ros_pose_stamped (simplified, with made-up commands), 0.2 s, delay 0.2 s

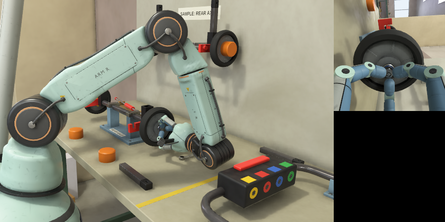R 360 32 101, -1 100 0, 55 0 84, 14, tips 0 -15 133, 13 7 133, -13 8 133. Base. Camera -215 -772 422, 57 78 -25, 81 -59 2
pose: {position: {x: 0.3597, y: 0.0320, z: 0.1010}, orientation: {x: -0.197, y: -0.678, z: -0.678, w: 0.205}}
gripper: {position: 0.0135}
thumb: {thumb_x: 0.0000, thumb_y: -0.0148, thumb_z: 0.1331}
index: {index_x: 0.0126, index_y: 0.0072, index_z: 0.1332}
middle: {middle_x: -0.0129, middle_y: 0.0075, middle_z: 0.1330}
base: {forward: 0.0000, left: 0.0000, turn_left: 0.000}

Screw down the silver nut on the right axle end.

pose: {position: {x: 0.3597, y: 0.0320, z: 0.1007}, orientation: {x: -0.180, y: -0.684, z: -0.682, w: 0.187}}
gripper: {position: 0.0000}
thumb: {thumb_x: 0.0000, thumb_y: -0.0144, thumb_z: 0.1328}
index: {index_x: 0.0083, index_y: 0.0047, index_z: 0.1326}
middle: {middle_x: -0.0080, middle_y: 0.0046, middle_z: 0.1325}
base: {forward: 0.0000, left: -0.0001, turn_left: 0.000}
